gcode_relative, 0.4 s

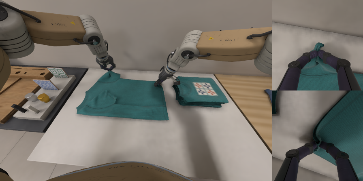R 540 -101 18, 23 22 -95, -68 74 1, 0, tips 0 -7 147, 0 9 147. L 611 231 68, 47 11 -88, 22 -97 0, 0, tips 0 9 147, 0 -6 147. Base. Head 5 49. Camera 114 7 445, 65 5 -76, 8 -100 0

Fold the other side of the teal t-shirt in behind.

T1 G91 G1 X-3.8 Y-0.4 Z14.6 A-1.7 B-1.7 C10.5 S0.0
T1 M100 (thumb) 0.0 -12.6 10.6
T1 M100 (index) 0.0 17.8 16.7
T2 G91 G1 X-21.7 Y-0.6 Z23.1 A0.1 B-0.6 C-3.2 S0.0
